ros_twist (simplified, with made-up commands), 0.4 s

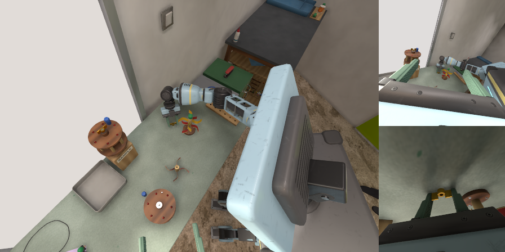R 475 -465 815, -18 43 -89, -92 -39 0, 45. L 398 119 1297, 28 -95 -11, -95 -29 10, 110. Base. Camera 379 101 1757, -1 -51 -86, -100 -7 5

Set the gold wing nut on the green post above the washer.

right_twist: {linear: {x: 0.009, y: -0.007, z: 0.028}, angular: {x: 0.00, y: 0.01, z: 0.00}}
right_gripper: {position: 0.035}
left_twist: {linear: {x: 0.000, y: 0.000, z: 0.000}, angular: {x: 0.00, y: 0.00, z: 0.00}}
left_gripper: {position: 0.110}
cmd_vel: {linear: {x: 0.000, y: 0.000}, angular: {z: 0.000}}
